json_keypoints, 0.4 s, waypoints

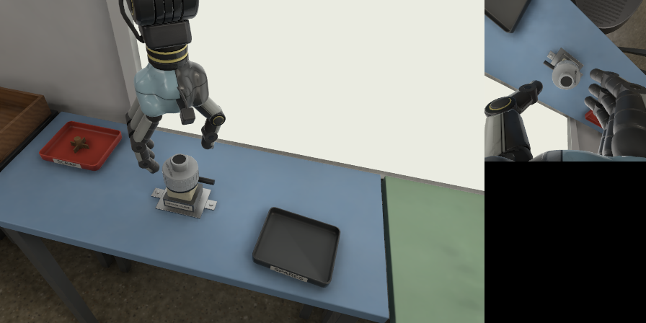R 515 -189 162, 1 0 -100, -23 97 0, 88, tips 0 -55 176, 30 53 178, 0 56 178, -30 52 178. Camera 39 -234 605, 69 -11 -72, -11 -99 5
{"arm": {"points": [514.1, -189.3, 281.6, 527.2, -242.0, 161.7, 502.3, -136.7, 161.5], "thumb": [0.0, -55.1, 175.7], "index": [30.3, 53.1, 178.3], "middle": [0.0, 56.4, 178.5], "ring": [-30.3, 52.5, 177.6]}}

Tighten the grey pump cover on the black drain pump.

{"arm": {"points": [514.4, -190.1, 346.1, 526.9, -241.5, 226.0, 502.6, -138.2, 226.1], "thumb": [0.0, -56.0, 175.7], "index": [30.3, 52.9, 178.0], "middle": [0.0, 53.4, 178.5], "ring": [-30.3, 53.0, 177.6]}}
